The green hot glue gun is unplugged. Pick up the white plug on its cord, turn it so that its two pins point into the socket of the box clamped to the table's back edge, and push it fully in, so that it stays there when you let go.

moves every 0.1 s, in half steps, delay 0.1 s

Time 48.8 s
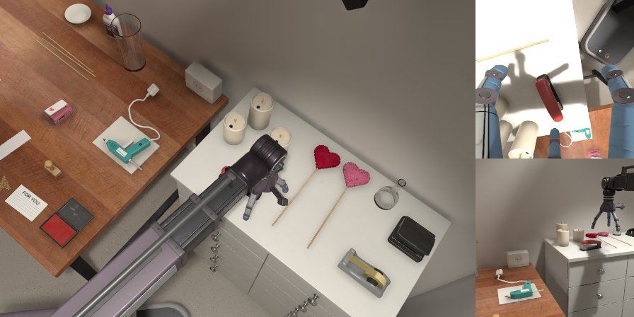C564 R532799369500600500401500488142t500418647i571541647m429541647e514738351

hold
R487500509500510500500t500506500i495497500m505497500
R469500519500524500500t500512500i490494500m510494500
R444500536497542501500t500511500i490494500m510494500
R422500553496560500500t500509499i491495499m509495499
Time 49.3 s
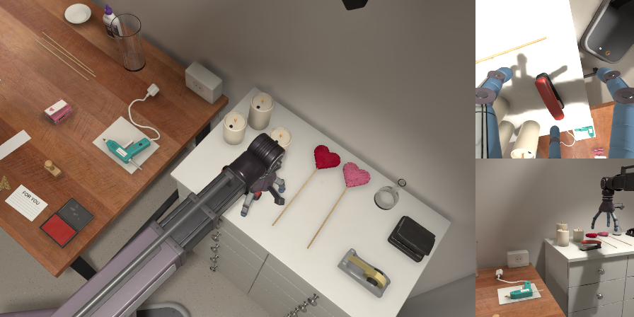C564 R530799370500600500400500494129t500427647i563536647m437536647e513738352

R406500566496574500500t500506500i491495500m509495500
R397500577497586498500t500505500i490495500m510495500
R394500582497592498500t500506500i490494500m510494500
R395500585495594497500t500507500i496498500m504498500
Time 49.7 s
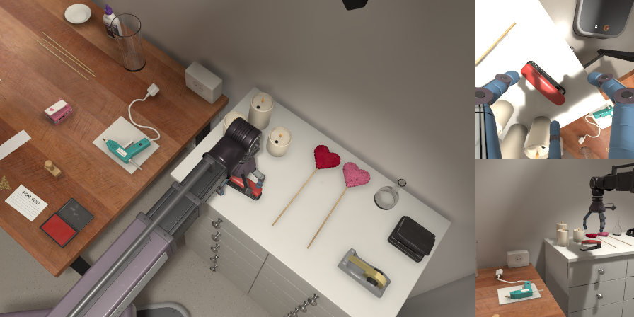C564 R515799380500600498406501534106t500436647i551530647m449530647e502738360

R398500587495594497500t500508500i496498500m504498500
R401500589496596495500i500499500m500499500
R405500591496596495500t500510500i481489498m519489498
R409500592497596493500t500499500i499499500m501499500
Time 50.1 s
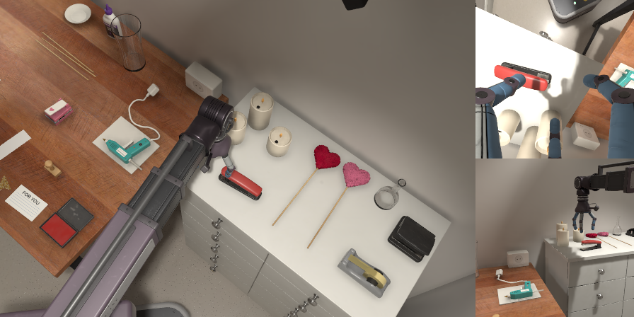C564 R499799394501600495435505576093t500445647i547527647m453527647e488738373

R414500592497596493500t500499500i499500500m501500500
R416500592498596492500t500499500i507504500m493504500
R420500594498596492500
R424500594499594490500i503502500m497502500
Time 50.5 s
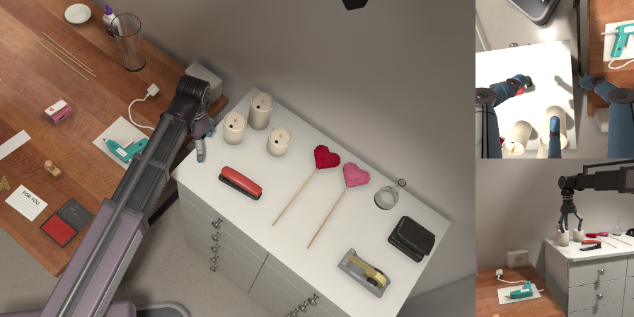C564 R485799408502600492482508598087t500446647i544525647m456525647e476738388

R428500596497594489500
R432500597497594489500
R434498598499596490500
R438498598500596488500
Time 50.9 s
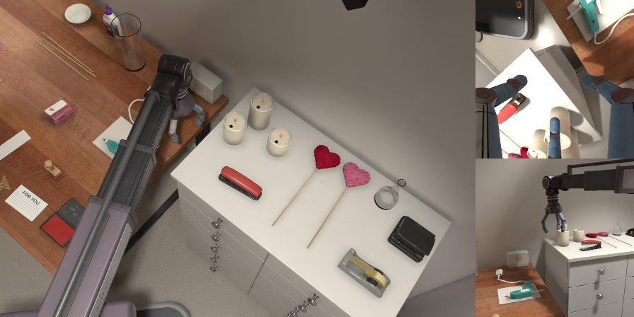C564 R473799423503599489533509594090t500447647i546527647m454527647e466738403

R440498599501596487500
R442500600501594487500
R444500600501594487500
R448500602501594487500
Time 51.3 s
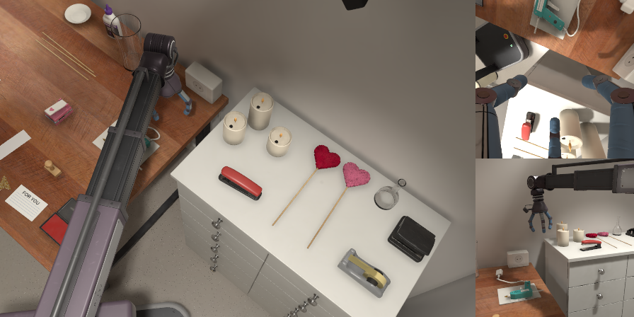C564 R463799439505599488576504565090t500447647i546527647m454527647e457738420

R451498601502594485500
R452498602502594485500
R456498604503594483500
R458500604503594483500
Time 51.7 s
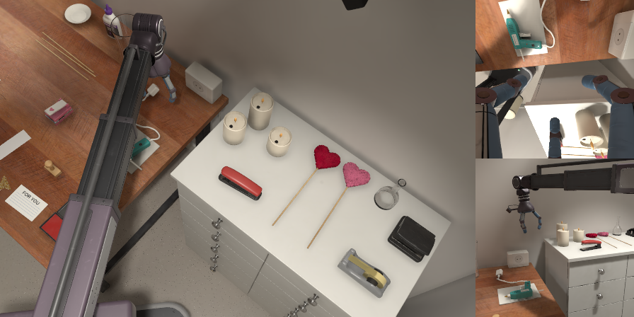C564 R455798455506599486598497520090t500447647i546527647m454527647e449738436

R460500605503594483500
R462500606503594483500
R464498607503594483500
R466498606504594482500
